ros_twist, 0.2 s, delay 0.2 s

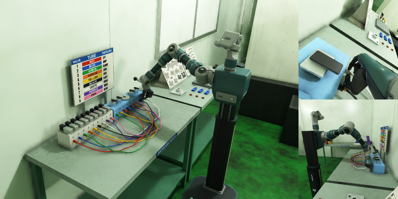R -39 -682 45, 16 -14 -98, -99 0 -16, 6, tips 16 32 106, 18 60 108, 7 45 63, -10 43 56, -22 42 51. Base. Camera 1697 375 979, -79 -46 -42, -52 85 4

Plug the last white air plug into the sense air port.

twist: {linear: {x: 0.003, y: 0.137, z: 0.131}, angular: {x: 0.00, y: 0.00, z: 0.00}}
gripper: {position: 0.018}
thumb: {thumb_x: 0.000, thumb_y: 0.000, thumb_z: 0.000}
index: {index_x: -0.005, index_y: 0.007, index_z: -0.001}
middle: {middle_x: 0.000, middle_y: -0.005, middle_z: 0.015}
ring: {ring_x: 0.000, ring_y: -0.007, ring_z: 0.019}
little: {little_x: 0.000, little_y: -0.001, little_z: 0.012}
cmd_vel: {linear: {x: 0.000, y: 0.000}, angular: {z: 0.00}}
